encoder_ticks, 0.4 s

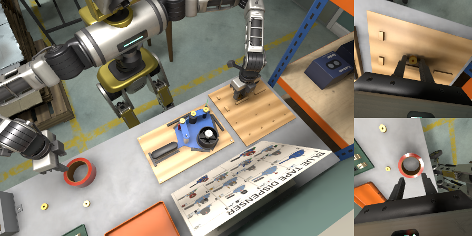R joints 112 103 -96 129 -84 105 -46, 264 -405 1005, 0 0 -100, -96 29 0, 44. L joints 90 66 -104 111 85 -78 37, 399 304 878, 0 0 -100, 14 99 0, 33. Torso joints 402. Base. Camera 653 -209 1659, -38 26 -89, 61 79 -3
3324,3214,954,3518,1094,3242,1530,44,3073,2804,870,3308,3019,1166,2466,33,402,0,0,2048

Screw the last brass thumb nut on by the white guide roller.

3324,3214,954,3518,1094,3242,1530,44,3064,2801,867,3304,3012,1175,2467,33,402,0,0,2048
